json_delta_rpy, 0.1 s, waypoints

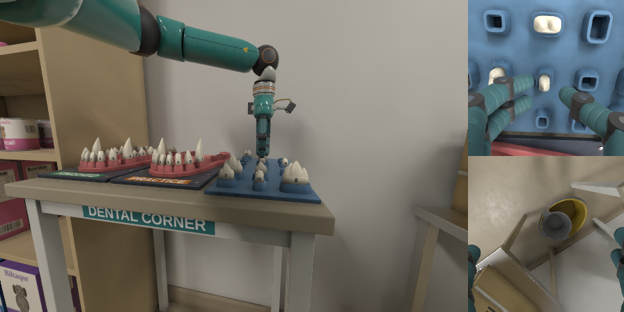R 434 -72 196, 0 0 -100, 0 100 0, 126, tips 0 -75 146, 12 74 147, -12 74 147. L 523 325 40, 0 0 -100, -83 -56 0, 24, tips 0 21 146, 12 -20 147, -12 -20 147. Base. Head 46 8. Camera 159 66 88, 69 71 -14, 72 -70 0

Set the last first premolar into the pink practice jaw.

{"right": {"position": {"x": -0.1, "y": 0.0, "z": 0.1}}, "left": {"position": {"x": -0.1, "y": 0.1, "z": -1.8}, "rotation": {"roll": -0.1, "pitch": -0.1, "yaw": 0.8}, "grip": 0.18, "thumb": {"thumb_x": 0.0, "thumb_y": -2.9, "thumb_z": 0.0}, "index": {"index_x": 0.0, "index_y": 2.4, "index_z": 0.0}, "middle": {"middle_x": 0.0, "middle_y": 2.4, "middle_z": 0.0}}, "base": {"forward": 0.0, "left": 0.1, "turn_left": 0.0}, "head": {"pan": -0.3, "tilt": 0.0}}
